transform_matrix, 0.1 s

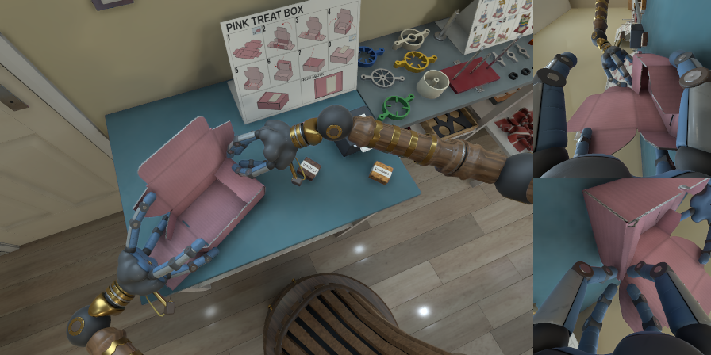R 671 -136 83, 54 62 -56, 50 30 81, 31, tips 0 -25 179, 26 0 179, 0 26 179, -26 0 179. L 618 92 102, 7 -100 5, -70 -8 -71, 195, tips 0 113 177, 110 0 179, 0 -110 178, -112 -3 177. Base. Camera 388 53 763, 26 -28 -93, -71 -71 2
right matrix: -0.674 0.499 0.544 0.671 0.723 0.296 0.625 -0.136 0.151 0.815 -0.560 0.083; gripper: 0.031; thumb: 0.000 -0.025 0.179; index: 0.026 0.000 0.179; middle: 0.000 0.026 0.179; ring: -0.026 0.000 0.179
left matrix: -0.707 -0.704 0.071 0.618 -0.016 -0.084 -0.996 0.092 0.707 -0.705 0.048 0.102; gripper: 0.195; thumb: 0.000 0.113 0.177; index: 0.110 0.000 0.179; middle: 0.000 -0.110 0.178; ring: -0.112 -0.003 0.177
base: 0.000 0.000 0.000

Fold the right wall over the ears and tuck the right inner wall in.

right matrix: -0.669 0.492 0.557 0.671 0.743 0.415 0.526 -0.130 0.028 0.765 -0.643 0.082; gripper: 0.033; thumb: 0.000 -0.026 0.178
left matrix: -0.705 -0.705 0.071 0.618 -0.014 -0.086 -0.996 0.091 0.709 -0.704 0.051 0.102; thumb: 0.000 0.110 0.178; index: 0.109 0.000 0.179; middle: 0.000 -0.109 0.178; ring: -0.109 0.001 0.178
